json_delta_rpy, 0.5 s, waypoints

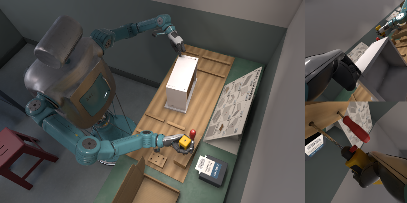R 732 -81 235, 93 -37 3, 36 92 14, 0, tips 18 54 99, 24 49 111, 5 41 99. L 451 433 251, 37 -26 -89, -81 38 -45, 0, tips 21 -44 80, 17 -48 125, 6 -44 75. Base. Camera 795 -371 1172, -32 42 -85, 88 46 -11

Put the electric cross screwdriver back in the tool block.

{"right": {"position": {"x": 1.0, "y": 1.0, "z": -41.9}, "rotation": {"roll": -0.3, "pitch": 0.5, "yaw": 0.1}, "thumb": {"thumb_x": 6.7, "thumb_y": 23.2, "thumb_z": -20.3}, "index": {"index_x": -7.4, "index_y": -12.2, "index_z": -9.5}, "middle": {"middle_x": 0.5, "middle_y": -11.0, "middle_z": -14.3}}, "left": {"position": {"x": 3.1, "y": -0.4, "z": -11.1}, "rotation": {"roll": 0.4, "pitch": 0.9, "yaw": -0.5}, "thumb": {"thumb_x": 0.1, "thumb_y": -0.3, "thumb_z": 0.1}, "index": {"index_x": -0.8, "index_y": -4.4, "index_z": 1.1}, "middle": {"middle_x": 0.0, "middle_y": 0.2, "middle_z": 0.1}}, "base": {"forward": 0.1, "left": 0.0, "turn_left": 0.0}}
